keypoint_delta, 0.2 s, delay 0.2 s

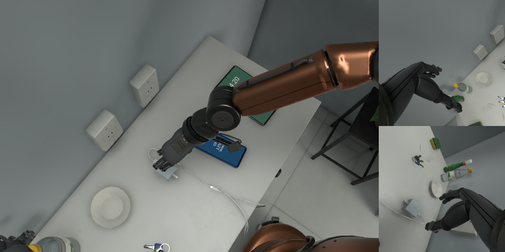R -35 722 204, -23 95 20, -72 -3 -70, 62, tips 13 2 105, 20 77 106, 5 77 105, -9 34 56. L -143 369 -25, 0 100 0, 81 0 -59, 81, tips 13 10 103, 18 -89 104, 3 -89 105, -11 -90 102. Camera 865, 1 93 36, 100 -1 0

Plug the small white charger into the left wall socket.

R485564491484496512497499488t500500500i500499500m500500500r500500500 L500500500
